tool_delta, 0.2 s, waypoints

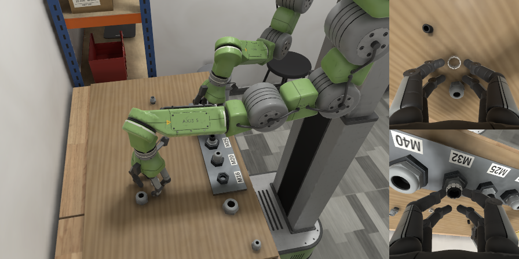R 38 759 779, -27 96 -13, 46 1 -89, 27, tips 18 -21 147, 18 22 146, -18 13 144, -18 -13 144. L -122 805 543, 0 100 0, 81 0 -58, 35, tips 19 25 146, 18 -26 146, -18 -25 146, -18 25 147. Base. Camera 832, 1 72 69, 100 -1 0

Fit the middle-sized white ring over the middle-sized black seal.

R500500500500501500502t500499500i500501500m500502500r500498500 L500501501500500500475t499486500i500513500m500513500r500486500 B499500500
